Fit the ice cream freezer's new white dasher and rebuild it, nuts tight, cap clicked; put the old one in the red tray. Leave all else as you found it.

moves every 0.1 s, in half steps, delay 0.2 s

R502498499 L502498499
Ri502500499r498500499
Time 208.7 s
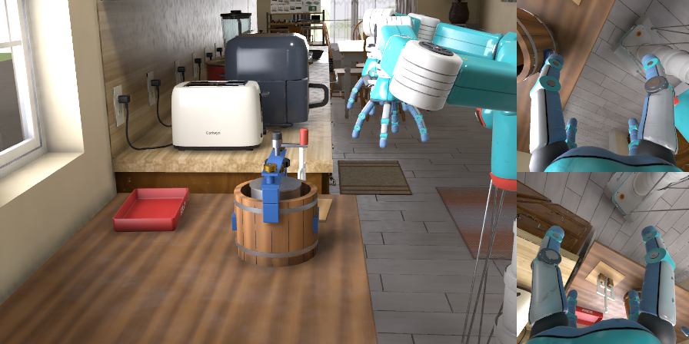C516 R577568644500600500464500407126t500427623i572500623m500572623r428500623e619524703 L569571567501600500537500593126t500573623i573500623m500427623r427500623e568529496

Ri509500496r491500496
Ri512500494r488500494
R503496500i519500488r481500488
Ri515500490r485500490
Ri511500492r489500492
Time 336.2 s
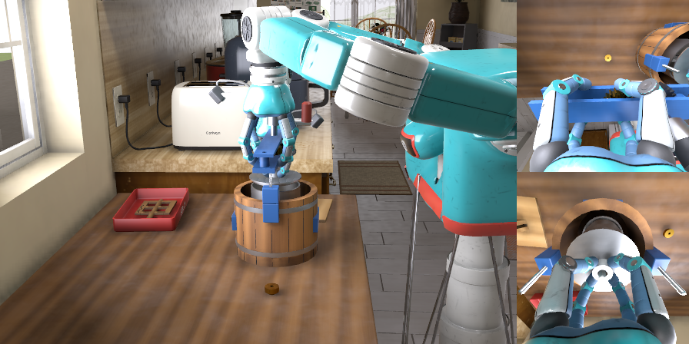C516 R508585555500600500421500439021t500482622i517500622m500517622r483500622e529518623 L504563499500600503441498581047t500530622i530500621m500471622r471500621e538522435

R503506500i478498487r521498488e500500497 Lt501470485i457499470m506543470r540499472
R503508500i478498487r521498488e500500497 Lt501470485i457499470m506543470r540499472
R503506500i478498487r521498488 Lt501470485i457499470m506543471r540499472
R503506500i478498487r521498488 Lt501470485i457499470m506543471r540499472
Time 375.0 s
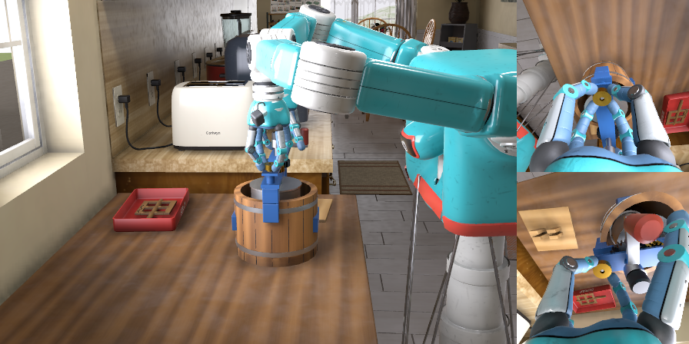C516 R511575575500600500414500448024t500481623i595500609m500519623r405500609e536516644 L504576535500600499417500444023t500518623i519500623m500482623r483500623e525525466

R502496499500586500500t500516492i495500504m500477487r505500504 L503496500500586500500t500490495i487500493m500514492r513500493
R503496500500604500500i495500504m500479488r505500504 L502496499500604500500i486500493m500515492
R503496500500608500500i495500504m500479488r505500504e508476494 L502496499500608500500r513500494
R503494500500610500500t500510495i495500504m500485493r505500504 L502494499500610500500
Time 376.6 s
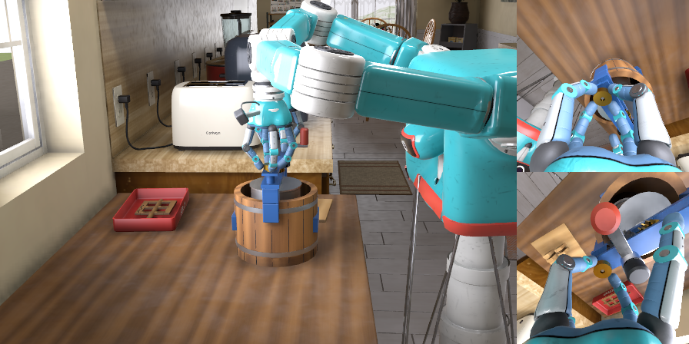C516 R511575575500600500402500480026t500480622i593500611m500520622r407500612e537513643 L504576535500600499403500475026t500519623i520500623m500480623r481500623e525527466

R503498500500488500500t500507497i498500502m500490495r501500500 L503498500501488502500t500492495i487500493m500513493r512500493
R502496499500542500500t500512493i495500504m500482490r504500503e505486496 L503498500500544500500
R503496500500586500500t500511495m500484492r505500504 L503496500500586500500t500492496e500502500
R501496502501604502500i495500504r505500504 L503494500500604500500t500491496i487500494m500513494r512500494
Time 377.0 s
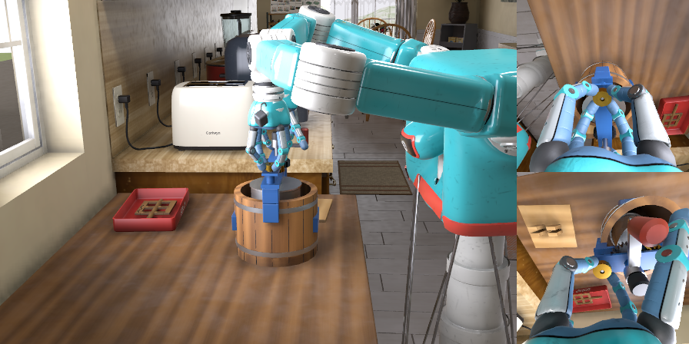C516 R511575575500600500413500452022t500483622i596500609m500518622r405500610e536516644 L504576535500600500415500447020t500516622i517500622m500483622r484500622e525525466

R501496502501608502500t500511494i495500504m500483491r505500504 L503494500500608500500m500513493
R501496502500610500500t500513493i495500504m500480489r505500504 L502494499500610500500
R504496502500610500500t500510495i497500502m500484492e509476495 L502494499498610501500t500493496i490500495m500510495r510500495
R504494502500610500500t500503499i501500499m500494498r499500499 L502494499498608501500t500498499i497500499m500504499r503500499
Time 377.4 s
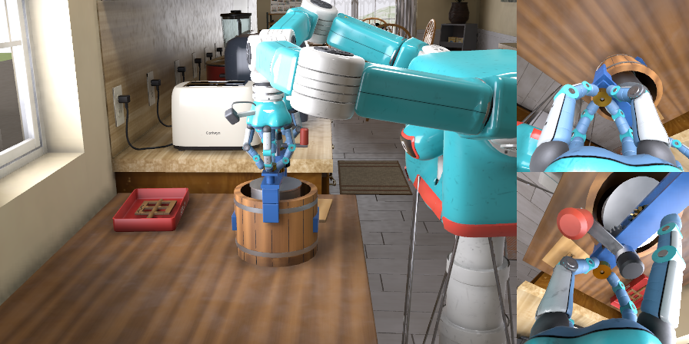C516 R510575575500600500407500537020t500484622i589500615m500517622r412500615e537511642 L504576535501600500406501533020t500516622i517500622m500483622r484500622e525527466

R504494502500594500500t500499500i503500497m500501500r497500498 L502494499501594502500t500501500i501500500m500499500r499500500
R506496501500516500500t500498500m500502500 L500496500501518502500t500502500i502500500m500498500r498500500
R506496501500434500500t500497500m500503500e497510505 L500496500500434500500t500503500i503500500m500497500r497500500
R503498500500398500500m500502499 L503496500500398500500
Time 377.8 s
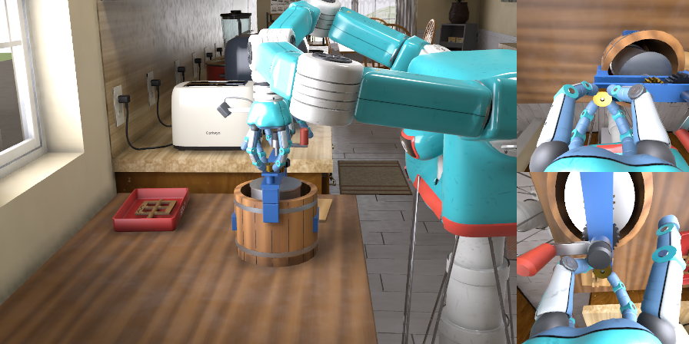C516 R511575575500600500439500579024t500482622i589500614m500520623r410500614e538508642 L504576535500600500435500576023t500518622i518500622m500481623r482500622e524529466

R502498499500392500500i501500500m500501499 L503498500500392500500i501500500
R503498500500392500500t500498500i502500499m500501500r497500497e494520505 L503498500500390500500
R501496502500392500500t500503501i506500496m500498501r494500495 L502496499500390500500t500498501i498500501m500503501r502500501
R501498502500390500500m500497501 L503496500500392500500t500497501m500504500
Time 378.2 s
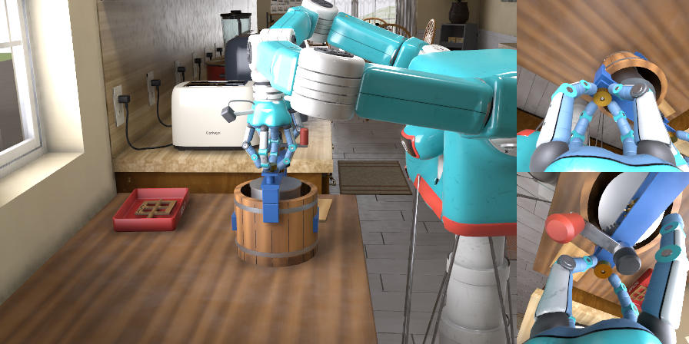C516 R511575575500600500402500522028t500480622i591500613m500521622r409500613e537511643 L504576535500600499401500517027t500520622i520500622m500479623r480500622e525527466

R502498499500398500500e494516502 L503498500501398502500i497500501r503500501
R502498499500438500500t500502499m500497499 L503498500501438502500t500497498i495500498m500506497r505500498
R502496499500488500500t500508496i499500500m500489495r501500500 L503498500500488500500t500491495i486500493m500514493r513500493
R503498500500544500500t500513494i497500503m500483492r504500504 L501498502499544498500t500489494i483500491m500517491r516500491
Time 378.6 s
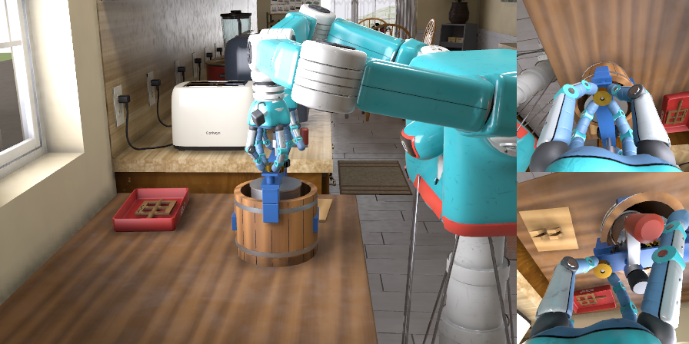C516 R511575575500600500414500448024t500482624i595500610m500519623r404500609e536515644 L504576535500600500417500444023t500518623i519500623m500482623r482500623e525525466

R501496502500586500500t500511495i494500505m500486493r505500504 L501496502500586500500t500491495i487500493m500513493r512500493
R503496500500604500500t500508496i494500504m500489495r505500504e506480495 L502496499500604500500t500490495i485500492m500515492r513500493
R503496500501608502500t500505498i495500504m500492497r505500504 L502494499500608500500t500489494i483500490m500517491r516500492
R503496500500608500500t500506497i496500503m500490496r505500504 L501494502500608500500t500491496i486500493m500514493r513500494
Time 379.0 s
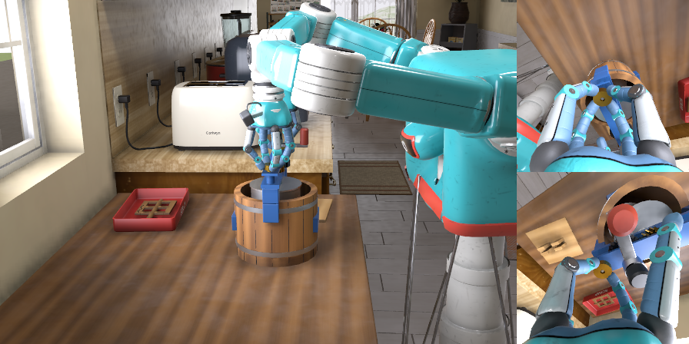C516 R511575575500600500401500486020t500484623i591500613m500517622r408500612e536515644 L504576535500600500402500482020t500516622i517500622m500484622r484500622e525526466

R503496500500606500500t500507496i495500503m500488494r506500504e508478494 L500494500500606500500
R503496500500594500500t500504498i498500501m500492497r506500504 L500494500500594500500
R503496500500574500500r503500502 L503494500501574502500t500490495i484500492m500517492r515500492
R503496500500542500500t500506497i498500501m500490495r504500502 L501494502500542503500t500488494i482500490m500519490r518500490
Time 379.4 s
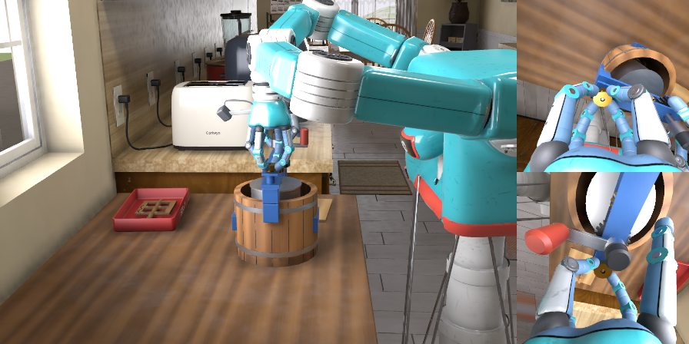C516 R511575575500600500427500568020t500484623i584500618m500518623r415500617e538509642 L504576535501600500423501564020t500516622i517500622m500483622r484500622e524529466

Rt500505498i496500502m500491496 Lt500486492i480500488m500521488r520500488
R503496500500502500500t500504498m500493497r502500501 L500494500500502500500t500488493i482500490m500519489r518500490
Rr502500501 Lt500487493i480500489m500521488r519500489
Ri498500501r502500501
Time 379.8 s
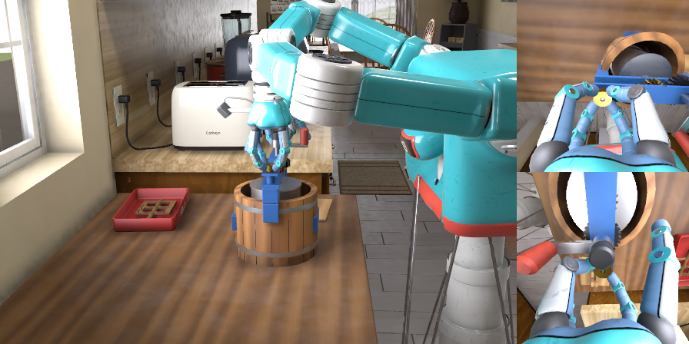C516 R510575575500600500441500580020t500484623i582500619m500517623r419500619e538508642 L504576535500600499437500578019t500516622i516500622m500484622r484500622e524529466

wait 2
R504498499500502500500t500502499m500496499 L500494500500500500500t500493497i490500495m500511495r510500495
R504498499500498500500t500500501i501500500m500499500r499500500 L501494502500498500500t500501500i499500500m500501500r501500500
R503498500500470500500t500498500m500501500 L501494502501470502500t500501500i501500500m500499500r499500500
R503498500500438500500t500497500m500502500 L502496499501438502500t500503500i502500500m500498500r498500500
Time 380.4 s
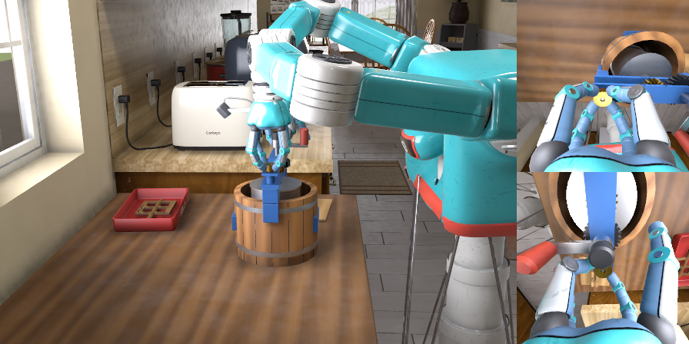C516 R511575575500600500441500581021t500484623i580500620m500518623r420500620e538508642 L504576535500600500437501578019t500516622i516500622m500483622r484500622e524529466

R503498500500414500500t500496499m500504499e495512504 L503498500500412500500i503500499m500498499r497500499
R502498499498398501500 L503498500500396500500t500502500
R502498499500392500500t500497500i501500499r498500499 L503496500500392500500m500498500
R501498502500392500500t500504501i515500489m500496501r484500488 L502498499500392500500t500498501i498500502m500503501r501500502
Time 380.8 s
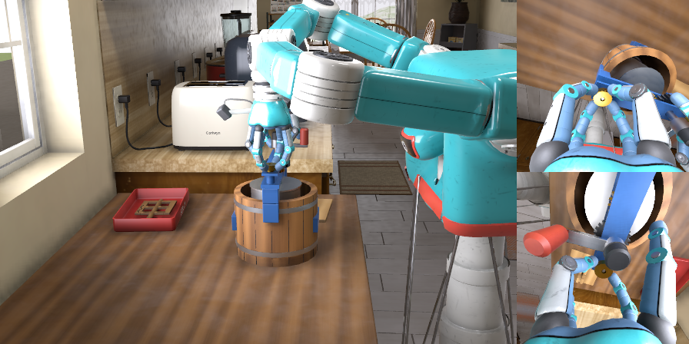C516 R511575576500600500413500550027t500481623i581500620m500521623r419500620e537510642 L504576535500600500411500546025t500519622i519500622m500481623r481500622e525528466

R500498500500392500500t500504501m500497501e495516504 L500498500500390500500t500497501i498500502m500503501
R503496500500398500500t500504500m500496500 L503496500500398500500r502500501
R503496500500438500500t500503499m500497499r495500496 L503496500500438500500t500498499i496500498m500505498r504500498
R501498502500488500500t500508496i499500500m500489495r501500501 L503498500500488500500t500492495i487500493m500513493r512500494
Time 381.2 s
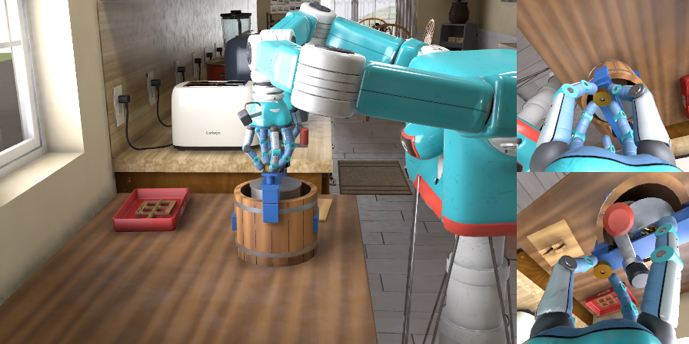C516 R511575575500600500404500470026t500481623i591500613m500520623r409500613e536515643 L504576535500600500406500466024t500518623i520500623m500481623r480500623e525526466

R500498500500544500500t500512494i496500503m500483492r505500504 L503498500500544500500t500487492i481500489m500519489r518500490
R502496499500586500500t500514492i495500504m500480489 L503496500500586500500t500487493
R502496499501604502500t500514493i495500504r505500504e506478495 L503496500500604500500t500489494i484500491m500517491r515500492
R503496500501608502500i495500504m500482490r505500504 L503494500500608500500t500491495i487500493m500514493r512500494
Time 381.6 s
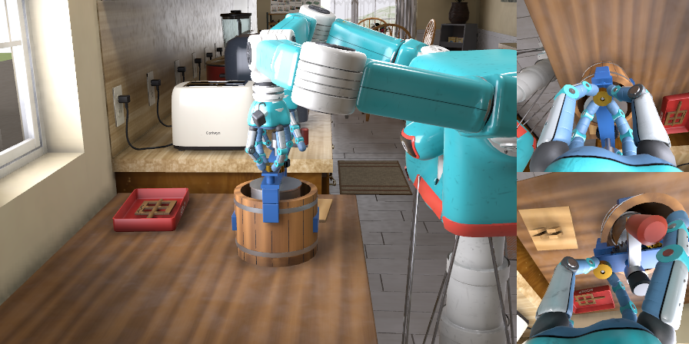C516 R511575575500600500409500459020t500484623i593500611m500517622r406500610e536516644 L504576535500600500411500454020t500516622i517500622m500483622r484500622e525525466

R503496500500610500500i494500504r505500504 L502494499500610500500
R503496500498610501500t500510495i497500502m500486493r503500502e509476495 L500496500500610500500t500493497i490500495m500511495r509500496
R503496500500610500500t500503498i501500499m500495498r499500499 L502494499500610503500t500498499i496500499m500504499r503500499
R503496500500594500500t500499500i504500498m500501500r497500497 L502494499500594503500t500501500i501500500m500499500r499500500
